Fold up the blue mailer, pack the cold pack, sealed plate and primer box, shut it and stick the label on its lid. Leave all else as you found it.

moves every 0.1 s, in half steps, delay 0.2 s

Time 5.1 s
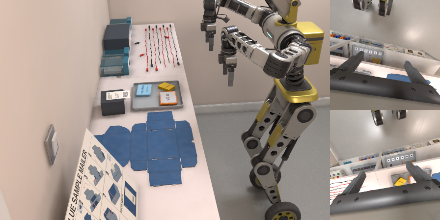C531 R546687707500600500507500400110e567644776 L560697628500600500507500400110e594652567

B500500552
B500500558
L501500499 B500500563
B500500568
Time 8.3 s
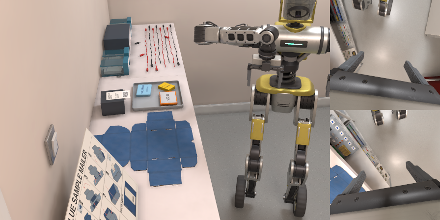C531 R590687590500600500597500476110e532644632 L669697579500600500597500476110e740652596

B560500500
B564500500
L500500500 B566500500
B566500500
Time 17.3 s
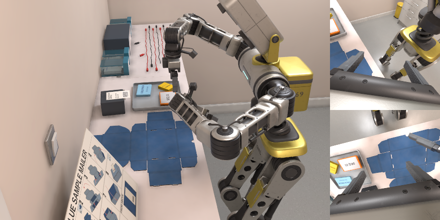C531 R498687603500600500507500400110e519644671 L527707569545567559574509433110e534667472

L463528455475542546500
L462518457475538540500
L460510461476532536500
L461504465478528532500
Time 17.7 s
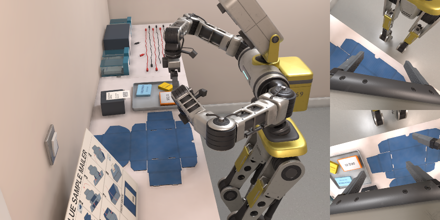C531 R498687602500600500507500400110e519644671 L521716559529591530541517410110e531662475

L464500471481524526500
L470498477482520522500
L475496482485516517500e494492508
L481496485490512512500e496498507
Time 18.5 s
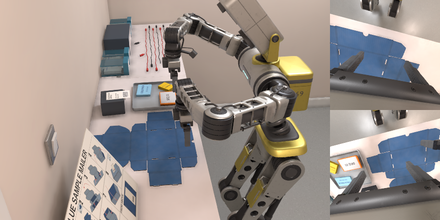C531 R498687602500600500507500400110e519643671 L508716548501600501506501400110e529656479

L500500500
hold
R501506501500500500460 L501502501500500500460
R504534510500500500460 L500514500500500500460
R508562517500500500460 L500526500500500500460
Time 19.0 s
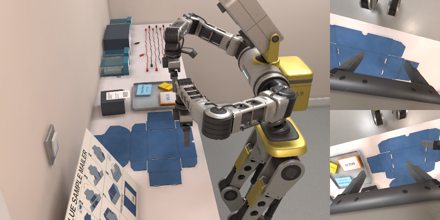C531 R498687602500600500507500400110e519644671 L507716547500600500506500400110e529656479

R509574521500500500460 L501532501500500500460
R509574521500500500460 L501530501500500500460
R509574519500502500464 L500530500500500500467
R509572519 L500530500
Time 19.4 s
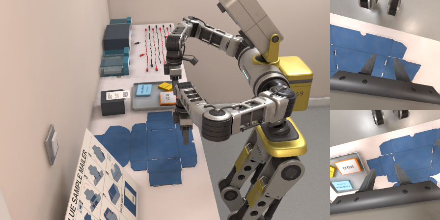C531 R500700606500600500507500400025e520651676 L508722548500600500506500400021e528659479

R509572521e511526520 L501532499
R509574521 L500530500
R509574519 L500530500
R508574517 L500532500
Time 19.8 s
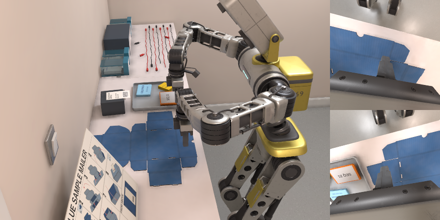C531 R502714610500600500506500400000e522656679 L508727548500600500506500400000e528661479

R505574511 L500530500
R504570507 L500530500
R501556504 L500532500
R501536501 L500528500
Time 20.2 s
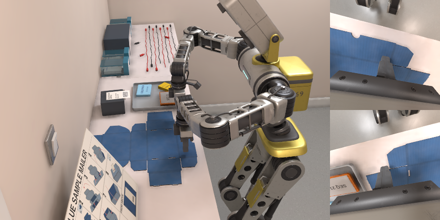C531 R503730613500600500506500400000e523664682 L508734548500600500506500400000e527665480

R500516500 L500516500
hold
hold
R500506492
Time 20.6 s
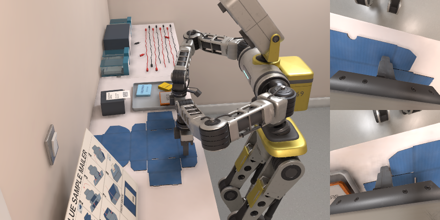C531 R504738614500600500506500400000e523668682 L508738548499600500506500400000e527667480

R499504484
R499502482
R499500484
R499490490
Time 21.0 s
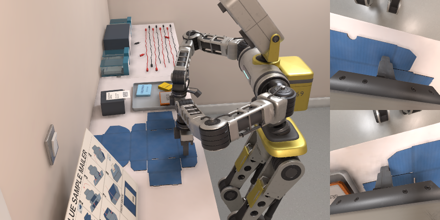C531 R504738613500600501506501400000e522668681 L508738548500600500506500400000e527667480

R500476489
R499462482
R501456472
R501458458489498500500e492482488
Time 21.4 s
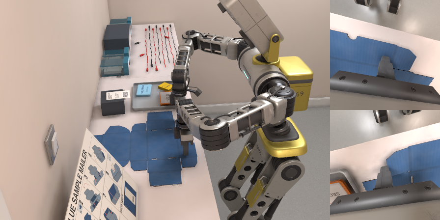C531 R504735612500600501506501400000e521667680 L508738548500600499506499400000e527667480

R502468443480498499500e493488490 Le500500500
R503482428473498498500e490502487
R505500418472500496500e485516481
R502510426473500498500e488524481
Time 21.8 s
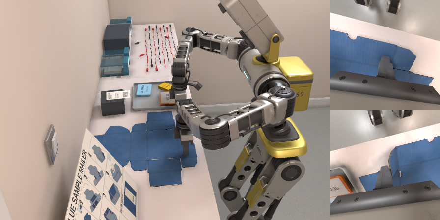C531 R504727604500600493506493400000e520663678 L508738548499600499506500400000e527667480

R503522436475500499500e491524484
R501532449e488528478
R501538463494500500500e487526474
R499536479e491516481
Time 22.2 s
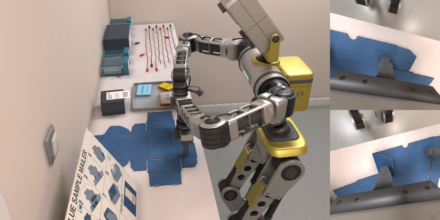C531 R505730589501597475506475403000e517668674 L508738548500600500506500400000e527666480

R500530492e496514490
R499516499
R500510497
R499500487507500499500
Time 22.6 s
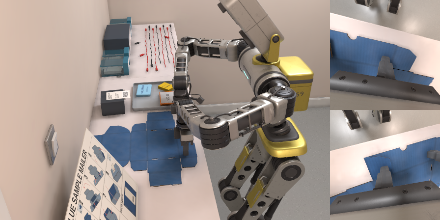C531 R506736585501597474506474404000e515672670 L508738548499600500506500400000e527666480

R499492473511500500500
R501492452508500500500
R503500448508500500500 L500512497
R501518463506500500500 L501490480
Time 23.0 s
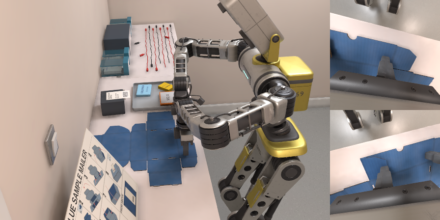C531 R506735581501598479506479402000e513671665 L508738548500600500506500400000e527666480

R499530484 L503470456
R499522499 L505468432
L506488417
L504510414
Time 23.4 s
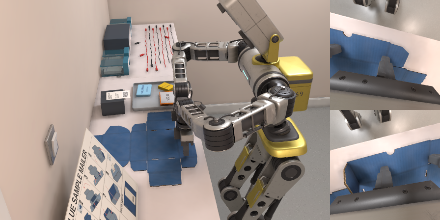C531 R506737575501598483506483402000e509672655 L508734541500600500506500400000e530664476

L503522425
L503528456
L500528486
L499518499
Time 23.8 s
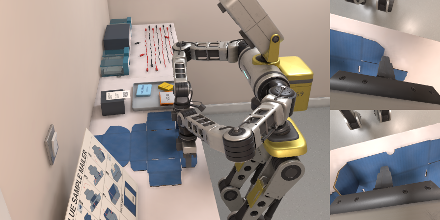C531 R506737575501598483506483402000e509672655 L509736525500600500506500400000e543665464

hold
hold
L497504506
L497502511
L497502514
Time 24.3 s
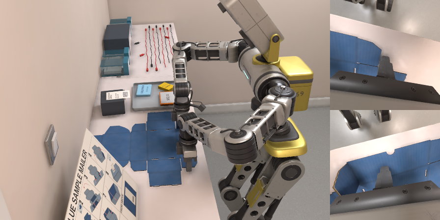C531 R506737575501598483506483402000e509672655 L510738524500600500506500400000e544666463

L498498510
L498488507
L498476510
L498466516
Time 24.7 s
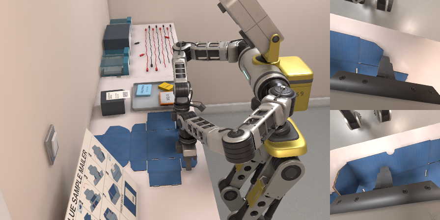C531 R506737575501599483506483402000e509672655 L509738525500600499506499400000e542666464

L498458524
L498460538510500502500
L496468554520502501500
L494484569525502501500e487498510
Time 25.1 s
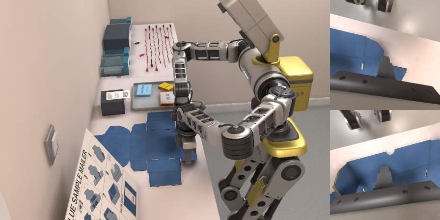C531 R506737575501599483506483402000e509672655 L509730528500600499506499400000e541663465

L494500580528500501500e480504516
L495510573528500501500
L497522564524500502500
L496534551516500502500
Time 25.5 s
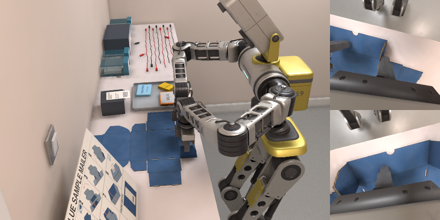C531 R506737575501598483506483402000e509672655 L508727542499599517506517402000e539663467

L496538537
L497536520
L497530508
L497518503
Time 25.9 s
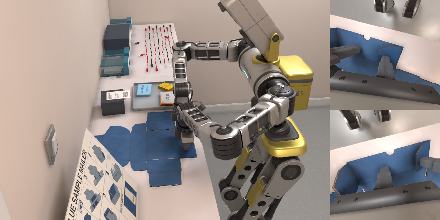C531 R506737575501598483506483402000e509671655 L508735552498597526505526404000e534669472

L500508500499500499500
L516492499493500498500
L534476498489500500500
L562474496484500498500
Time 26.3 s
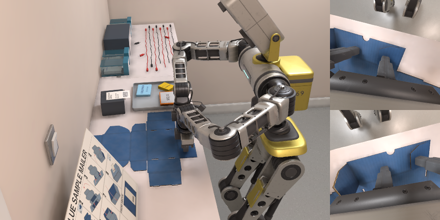C531 R506737575501598483506483402000e509671655 L508736552498597525505525403000e534669472

R497510500500500497500 L577480491482500498500
R476488495502500493500 L556492472479500498500
R449466487500500489500e496494490 L525498454479500498500e504480496
R430462478499500482500e491492467 L503502453482500498500
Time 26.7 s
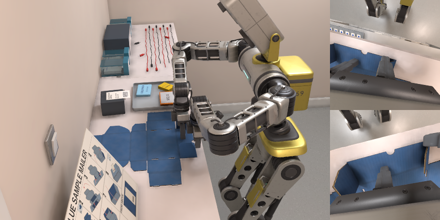C531 R506737575502599483506483402000e509671655 L522731551499599513505513401000e533666473

R424474470499500473500e487498443 L495502463484500498500
R431490450497502470500 L494502479
R442504436492504471500
R455516432492504474500
